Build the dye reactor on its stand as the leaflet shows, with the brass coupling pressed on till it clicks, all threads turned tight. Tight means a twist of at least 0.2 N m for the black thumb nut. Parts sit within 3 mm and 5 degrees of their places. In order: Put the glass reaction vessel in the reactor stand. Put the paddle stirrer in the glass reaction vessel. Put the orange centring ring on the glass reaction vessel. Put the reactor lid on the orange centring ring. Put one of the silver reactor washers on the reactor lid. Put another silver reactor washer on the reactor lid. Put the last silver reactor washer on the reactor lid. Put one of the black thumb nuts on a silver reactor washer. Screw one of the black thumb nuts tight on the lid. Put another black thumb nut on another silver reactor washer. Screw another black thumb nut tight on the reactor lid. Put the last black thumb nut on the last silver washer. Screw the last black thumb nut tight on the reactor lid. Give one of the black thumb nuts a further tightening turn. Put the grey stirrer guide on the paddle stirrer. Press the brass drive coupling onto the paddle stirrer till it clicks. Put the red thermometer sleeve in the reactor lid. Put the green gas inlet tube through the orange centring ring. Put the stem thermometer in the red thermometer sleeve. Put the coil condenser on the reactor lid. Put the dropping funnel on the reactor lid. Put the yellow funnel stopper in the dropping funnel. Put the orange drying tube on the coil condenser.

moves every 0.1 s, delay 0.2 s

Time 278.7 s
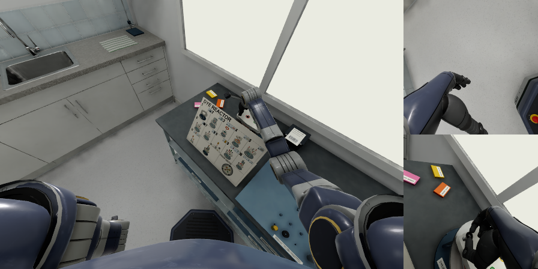C556 R553650391500600500531500595005t518532607i519559608m507544567r490541560l479541554e567613292 L379746236542581460571443459096t515512623i521394624m504394625r487393622l472396602e427633245

hold
hold
R502499499
hold
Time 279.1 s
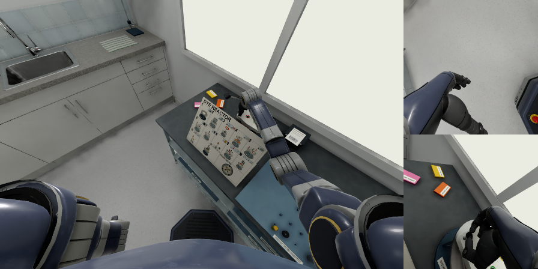C556 R553650391500600500531500595005t518532607i519559608m507544567r490541560l479541554e568613291 L379746236542581460571443459096t515512623i521394624m504394625r487393622l472396602e427633245

R502500500
hold
R501499499
R500500498
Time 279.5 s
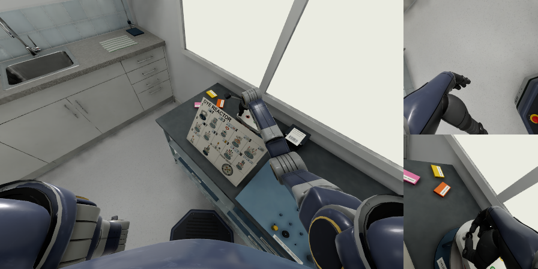C556 R553650391500600500531500595005t518532607i519558608m507544567r490541560l479541554e568613291 L379746236542581460571443459096t515512623i521394624m504394625r487393622l472396602e427633245

R500502498
R500502499
hold
hold
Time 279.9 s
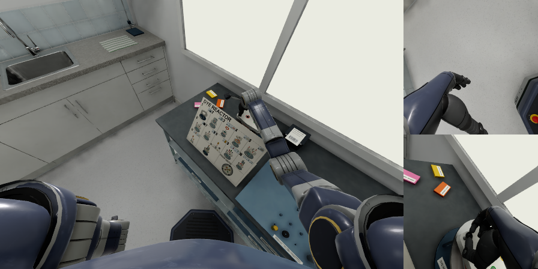C556 R553651391500600500531500595005t518532607i519559608m507544567r490541560l479541554e567613291 L379746236542581460571443459096t515512623i521394624m504394625r487393622l472396602e427633245

R501505499
R501510499
R500510498
R500506499t500503498r500500501
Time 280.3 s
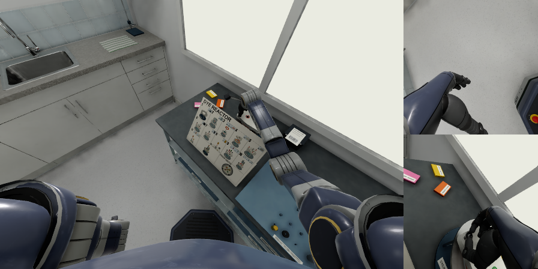C556 R553653391500600500531500595005t518532607i519559608m507544567r490541560l479541554e567613291 L379746236542581460571443459096t515512623i521394624m504394625r487393622l472396602e427633245

R501503499
R501501499
Rr500500499
hold
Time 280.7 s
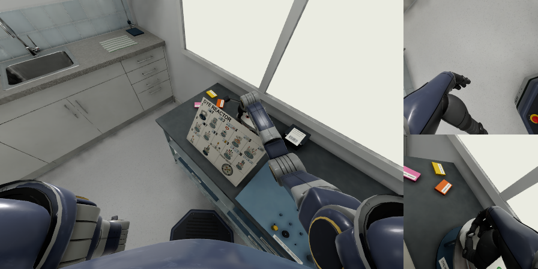C556 R553655391500600500531500595005t518532607i519559608m507544567r490541560l479541554e567614291 L379746236542581460571443459096t515512623i521394624m504394625r487393622l472396602e427633245

Ri500497498
Rt500501500i500499500r500500501
Rt500499500i500501500
Rt500497500i500502500
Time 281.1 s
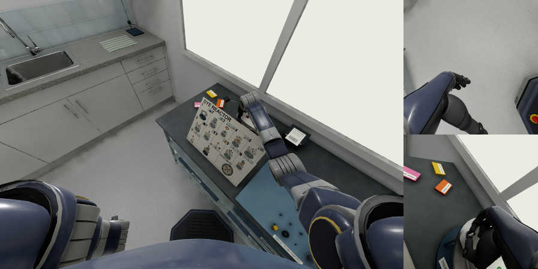C556 R553655391500600500531500595005t518532607i518559608m507544567r490541560l479541554e567614291 L379746236542581460571443459096t515512623i521394624m504394625r487393622l472396602e427633245

Rt500496500i500504500
Rt500495500i500505500
Rt499495500i499508500m500499503r500500502l500500502
Ri498508500m500499505l500498503
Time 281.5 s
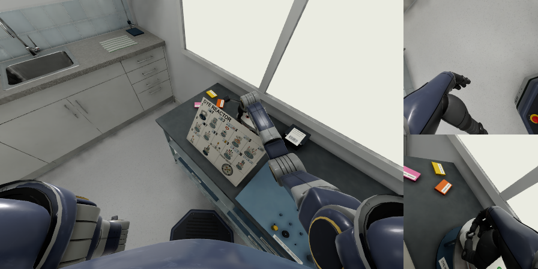C556 R553655391500600500531500595010t518528607i519562608m507544567r490541561l479541555e567614291 L379746236542581460571443459096t515512623i521394624m504394625r487393622l472396602e427633245

Rt500500499i499504500m500500505
Rm500500504r500500502l500499503
Ri500499500
Ri500499500r499500502
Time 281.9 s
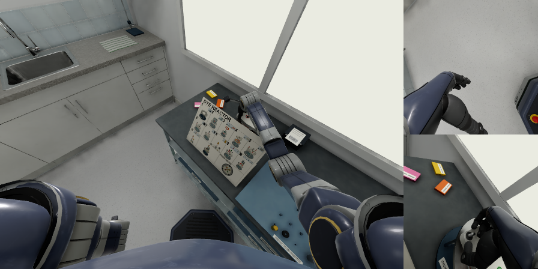C556 R553655391500600500531500595015t517526606i517569608m507543573r490541563l479539558e567614291 L379746236542581460571443459096t515512623i521394624m504394625r487393622l472396602e427633245

R500498499
R500491499r500499501
R501485499r500499501
R501482499
R500483499r500500501
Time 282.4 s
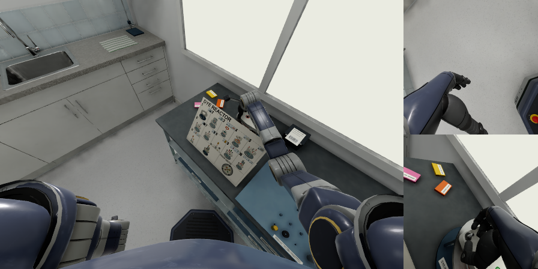C556 R553652391500600500531500595014t518526606i517568608m507543574r490541565l478539559e567613291 L379746236542581460571443459096t515512623i521394624m504394625r487393622l472396602e427633245

R500489499
hold
hold
R501500498
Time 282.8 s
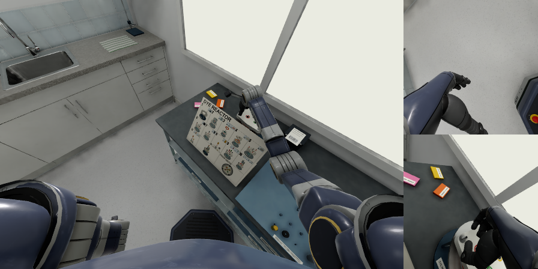C556 R553647391500600500531500595014t518526606i517568608m507543574r490540566l478539559e567612292 L379746236542581460571443459096t515512623i521394624m504394625r487393622l472396602e427633245

hold
hold
Rt500497504i500504505m499500504
Rt500488514i500515515m499504522
Rt500474517i501529516m498525542
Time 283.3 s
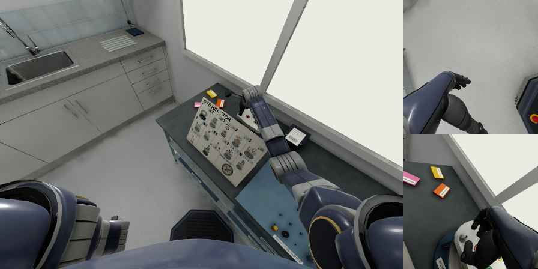C556 R553647391500600500531500595015t518526607i517569609m506543575r490540566l478539559e568612292 L379746236542581460571443459096t515512623i521394624m504394625r487393622l472396602e427633245

Rt499467512i504531509m500549544
Rt499475504i505518502m499557527
Rt498487499i505507499m502537508
Rt498495499i503503500m501519501
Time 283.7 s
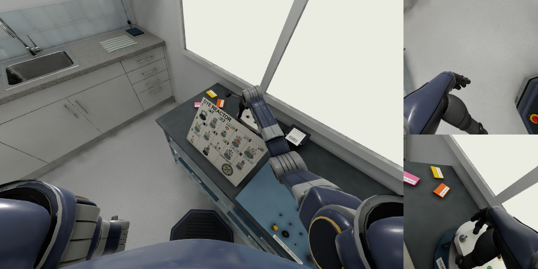C556 R553648391500600500531500595087t517493624i520603625m505587625r490540566l478539559e568612292 L379746236542581460571443459096t515512623i521394624m504394625r487393622l472396602e427633245

hold
Ri501502500m501504500
hold
R500498499t500504501i500492501m500496499
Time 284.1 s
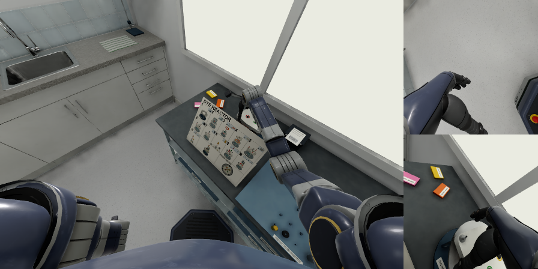C556 R553647391500600500531500595096t515488623i524606624m506606625r490540566l478539559e568612292 L379746236542581460571443459096t515512623i521394624m504394625r487393622l472396602e427633245

R500489499t500511501i500488501m500488500
R500477499500499500500t500512501i500488500m500487500
R501464499500498500500t500513500m500487500
R501453499t500512500i500492499m500488500e507483513
R501447499500498500500t500513500i500488500m500488500
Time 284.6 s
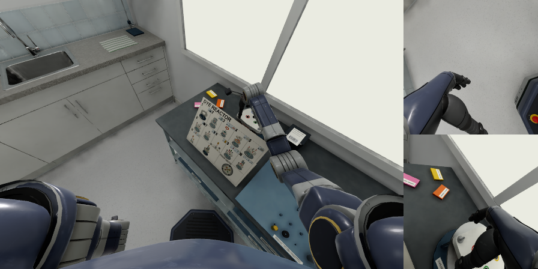C556 R553641391500600500530500595079t515499624i523592626m506594625r490540566l478539559e568610294 L379746236542581460571443459096t515512623i521394624m504394625r487393622l472396602e427633245

R501445499500498500500t500513500i500487500m500488500
R501445499500498500500t500512500i500488500m500488500
R500444499500498500500t500504500i500498500m500498500
R501444498500498500500t501520496i499490499m500491498r500500498l501500498
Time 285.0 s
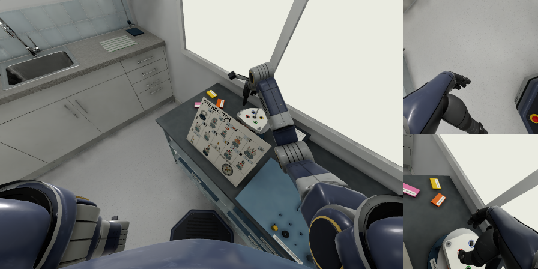C556 R553618391500600500528500596050t515515624i523579625m506579625r490540566l478539559e570601301 L379746236542581460571443459096t515512623i521394624m504394625r487393622l472396602e426633245

R501445495500497500500t500502500i500497500m500498500r500499500l501500500
R503448487499497500500t501516497i500490499m500490498r500500499l500500499e507472511
R506454477499497500500t499493501i501501500m500501501r500500501l500500501
R510471464500497500500t500494501l500500501
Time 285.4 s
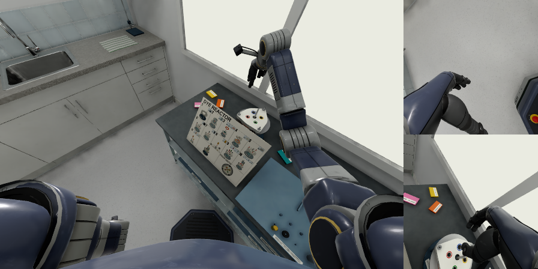C556 R553594390500600500524500597030t515526623i523572625m506572624r490540565l479539559e572589307 L379746236542581460571443459096t515512623i521394624m504394625r487393622l472396602e427633245

R513491453500497500500i500504501
R514510449500497500500t500496501
R513521450499497501500
R513527452499497501500
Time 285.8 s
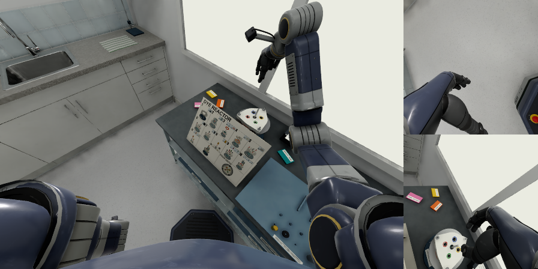C556 R558584373501600501519499598036t515521624i524573625m506573625r490540566l479539559e578594302 L379746236542581460571443459096t515512623i521394624m504394625r487393622l472396602e426633245

R512529453499498500500
R512530453499498500500e507535462
R512529452499498500500
R512529452499498500500
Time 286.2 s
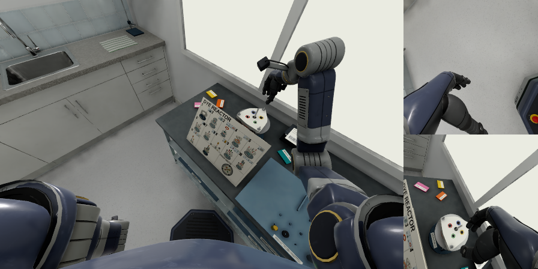C556 R562596353500600501516499599037t515521625i523573626m506573625r490540566l479539559e582610287 L379746236542581460571443459096t515512623i521394624m504394625r487393622l472396602e426633245

R512529452499498500500
R512529453499498500500
R512529453499498500500
R512529453499498500500
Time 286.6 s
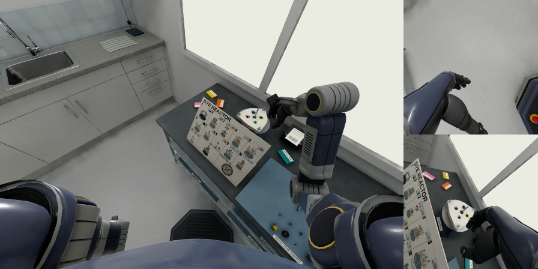C555 R567608332500600500513500599037t515521625i523573626m506573625r490540566l479539559e578625266 L379746237542581460571443459096t515512623i521394624m504394625r487393622l472396602e426633245

R511528453500498500500
R511527453500498500500
R511527453499498500500
R511528453499498500500
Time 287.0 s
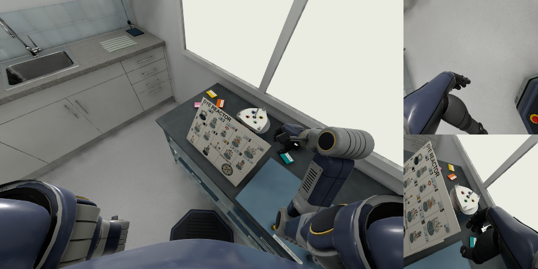C555 R572621312500600501510499600037t515521625i523573626m506573625r490540566l479539559e557634244 L379746237542581460571443459096t515512623i521394624m504394625r487393622l472396602e426633246

R512529454499498500500
R512529454499497499500
R512528454
R512528453499498500500e466489512
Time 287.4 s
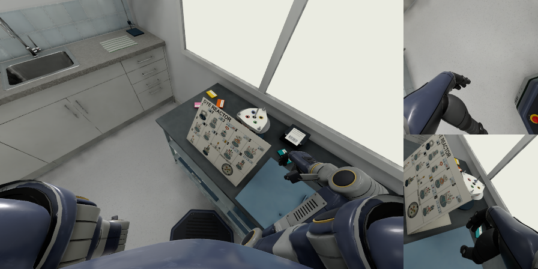C555 R577633292499600500507500600037t515521625i523573626m506573625r490540566l479539559e529632236 L379746237542581460571443459096t515512623i521394624m504394625r487393622l472396602e427633246

R512529453499497500500
R513529454500497500500
R512529454500497500500e501501505
R512531456
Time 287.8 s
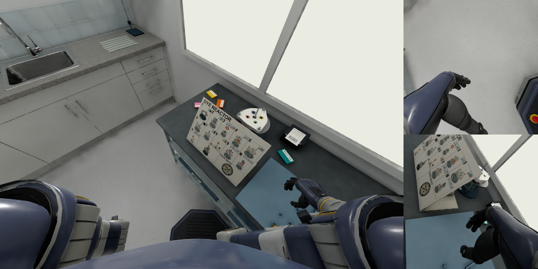C555 R582646272500600500503500600037t515521625i523573626m506573625r490540566l479539559e518628241 L379746237542581460571443459096t515512623i521394624m504394625r487393622l472396602e427633246

R511535459499498500500
R510542466499497500500
R508546474499497500500
R505546482499498500500
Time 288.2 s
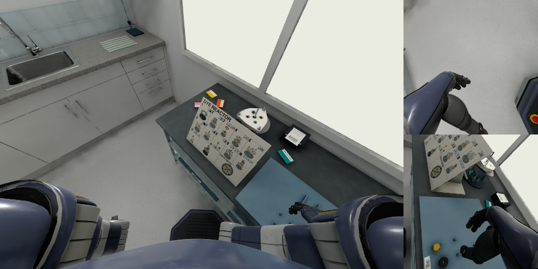C555 R587660253500600501500499600037t515521625i523573626m506573625r490540566l479539559e521630243 L379746237542581460571443459096t515512623i521394624m504394625r487393622l472396602e427633246

R503542489499498499500
R502532495
R501521498
R500510499
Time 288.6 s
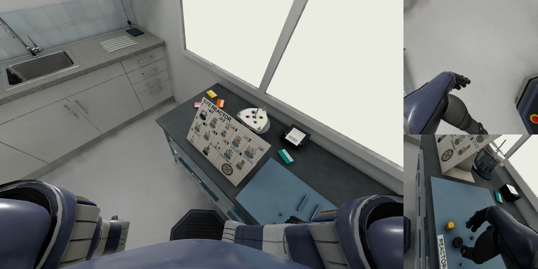C555 R588680247500600500497500600037t515521625i523573626m506573625r490540566l479539559e522630243 L379746237542581460571443459096t515512623i521394624m504394625r487393622l472396602e427633246

R500503500
hold
hold
hold
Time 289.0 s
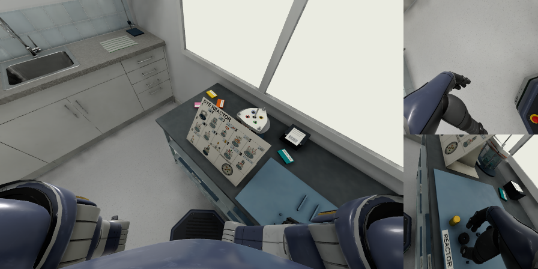C555 R588684246500600500497500600037t515521625i523573626m506573625r490540566l479539559e522630242 L379746237542581460571443459096t515512623i521394624m504394625r487393622l472396602e427633246

hold
hold
R501500500
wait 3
R500506500500499500500
R500512500
R500512500
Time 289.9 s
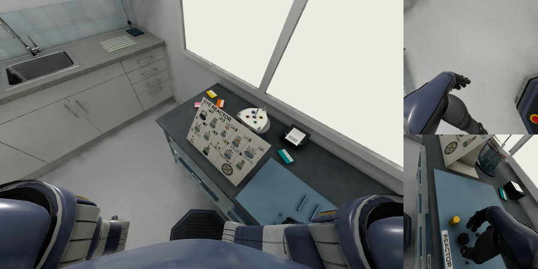C555 R588685247500600500496500600037t515521625i523573626m506573625r490540566l479539559e522630242 L379746237542581460571443459096t515512623i521394624m504394625r487393622l472396602e427633246

R500509499
R500506499
hold
hold
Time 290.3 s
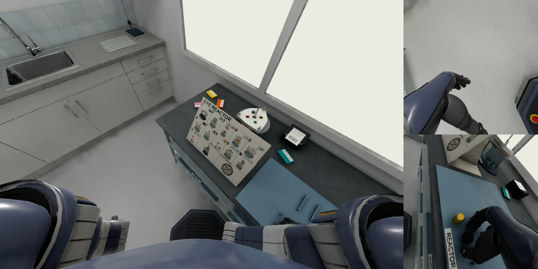C555 R588689246500600500496500600037t515521625i523573626m506573625r490540566l479539559e522630242 L379746237542581460571443459096t515512623i521394624m504394625r487393622l472396602e427633246

hold
Rt500506500i500494500m500495500
hold
Rt500506500i500494500m500495500
Rt500505500i500494500m500495500
Rt500505500i500494500m500495500
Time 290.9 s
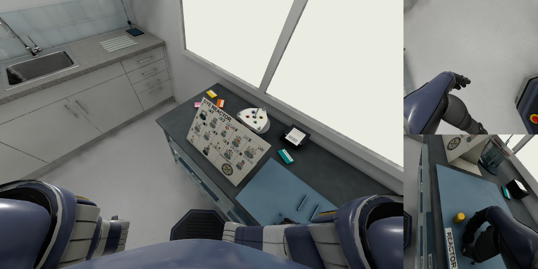C555 R588689246500600500496500600027t515526625i523568626m506568625r490540566l479539559e522630242 L379746237542581460571443459096t515512623i521394624m504394625r487393622l472396602e427633246

Rt500505500i500494500m500495500
Rt500501500i500498500m500499500
Rt500507498i499496499m500498499r500500499l500500499
Rt501514495i499493497m500495497r500500497l500500497
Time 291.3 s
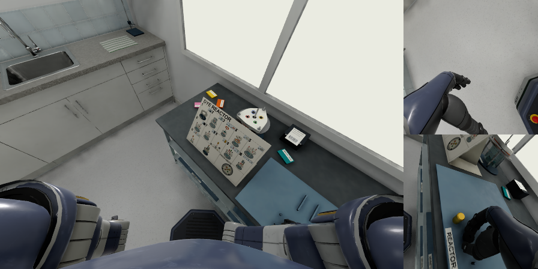C555 R588689246500600500496500600020t515528625i524563626m506564626r490540566l479539559e522630242 L379746237542581460571443459096t515512623i521394624m504394625r487393622l472396602e427633246

Rt502519494i499491497m500492497l501500497
R501496500t502517495i499491497r500500497
R501487500t502517495i498490497r500500497l501501498
R501483500m499492497l501501498e501500504
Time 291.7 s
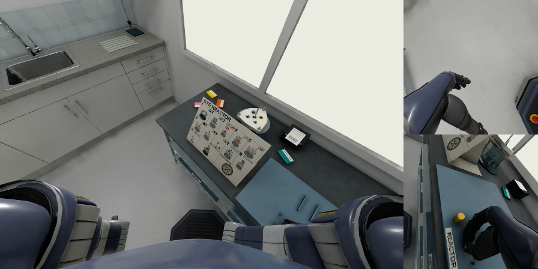C555 R588689246500600500496500600018t515530624i524562626m506564625r490540563l479539557e522630242 L379746237542581460571443459096t515512623i521394624m504394625r487393622l472396602e427633246

R500484500r500500497l500500498
R501488500r500500497l500500498
hold
R501499499r500501497l500501498
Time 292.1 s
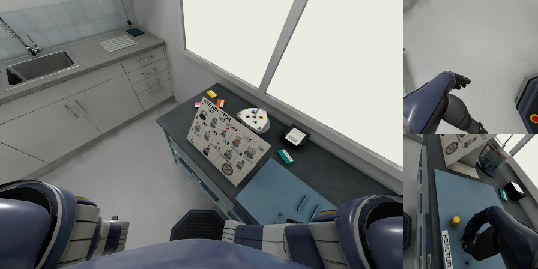C555 R588682247500600500496500600018t515530624i524562626m506563625r490540560l479540554e522630243 L379746237542581460571443459096t515512623i521394624m504394625r487393622l472396602e427633246

hold
hold
R502497509500497501500r500501499l500501499
R504493520500493501500
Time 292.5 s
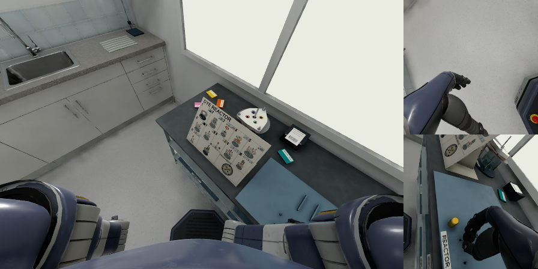C555 R588681246500600500496500600018t515530624i524562626m506563625r490541557l479541552e522630243 L379746237542581460571443459096t515512623i521394624m504394625r487393622l472396602e427633246

R507489531500490500500
R509487539501487500500r499501499
R511485545501485500500
R511483548501484500500
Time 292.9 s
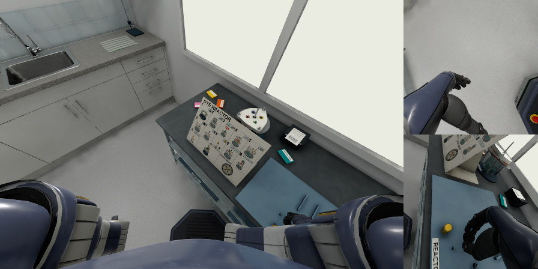C555 R590678257500600500484500599018t515530624i524562626m506563625r490542556l478542551e526631240 L379746237542581460571443459096t515512623i521394624m504394625r487393622l472396602e427633246

R511483549500483500500
R510483549500483500500
R508483549501484500500
R506482549501484501500
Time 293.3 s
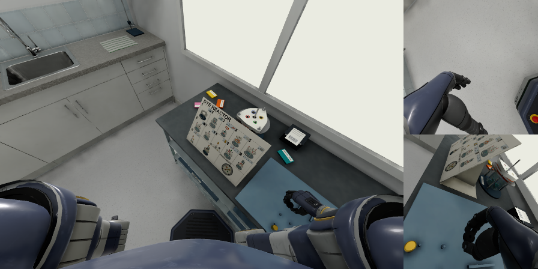C555 R595671278500600499460500592018t515530624i524562626m506563625r490542556l478542551e540634240 L379746237542581460571443459096t515512623i521394624m504394625r487393622l472396602e427633246

R502482549501483501500
R499482549501483500500
R496482548501483500500
R493481548501483500500e536491523
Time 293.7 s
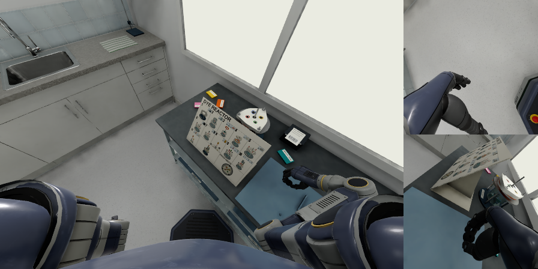C555 R597663300499600500438500579018t515530624i524562626m506563625r490542556l478542551e557634247 L379746237542581460571443459096t515512623i521394624m504394625r487393622l472396602e426633246

R490482548501483500500
R488482547501483500500
R484482546501483501500
R481482545501484501500
